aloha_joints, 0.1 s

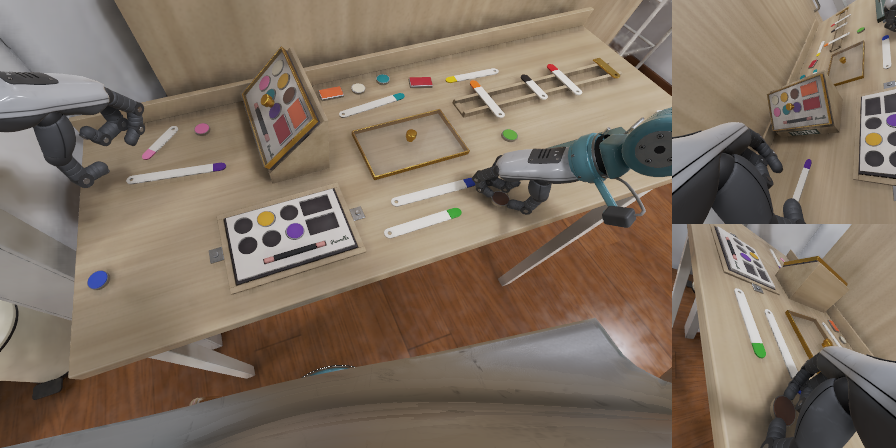R joints 22 92 -42 120 92 -29 -24, 384 -348 3, 0 0 -100, 71 71 0, 14, tips 17 26 106, 17 66 107, 6 44 71. L joints 85 65 -67 129 74 -69 30, 450 199 163, 0 0 -100, -82 57 0, 21, tips 17 -22 106, 17 -72 108, 6 -43 74. Torso joints 279. Base. Camera 143 -13 466, 47 -9 -88, -19 -98 0
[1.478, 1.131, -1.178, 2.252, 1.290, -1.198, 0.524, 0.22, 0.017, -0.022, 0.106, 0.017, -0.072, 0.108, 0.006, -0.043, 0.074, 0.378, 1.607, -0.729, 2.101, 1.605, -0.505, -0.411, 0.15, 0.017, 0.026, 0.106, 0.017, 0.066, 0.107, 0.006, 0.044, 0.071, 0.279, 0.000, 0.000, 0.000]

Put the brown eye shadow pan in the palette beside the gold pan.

[1.478, 1.131, -1.178, 2.252, 1.289, -1.198, 0.524, 0.22, 0.017, -0.022, 0.106, 0.016, -0.072, 0.107, 0.006, -0.044, 0.073, 0.411, 1.622, -0.686, 2.164, 1.568, -0.564, -0.309, 0.00, 0.017, 0.028, 0.105, 0.018, 0.062, 0.106, 0.006, 0.044, 0.069, 0.279, 0.000, 0.000, 0.000]
